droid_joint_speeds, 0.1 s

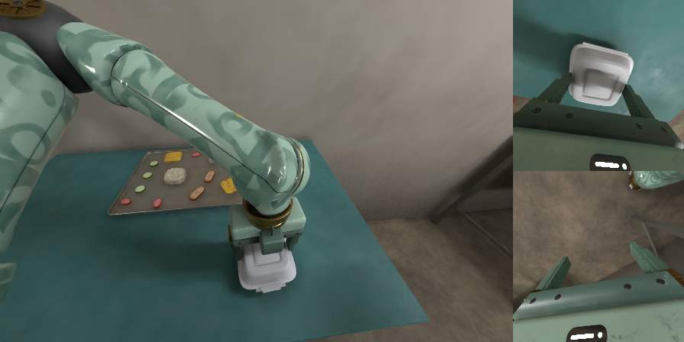R joints 114 9 72 115 31 128 8, 288 -560 144, 0 0 -100, 0 100 0, 110. L joints 136 21 -109 128 129 -80 150, 381 55 65, 0 0 -100, 46 -89 0, 93. Torso joints 164. Base. Head 17 41. Camera 231 25 402, 72 22 -66, 30 -96 0

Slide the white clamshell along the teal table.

[-0.01, 0.00, 0.00, -0.01, 0.00, 0.00, 0.01, 0.00, -0.16, -0.15, 0.07, -0.40, 0.07, -0.17, -0.49, 0.17, 0.000, 0.000, 0.000, 0.00, 0.00, 0.00]
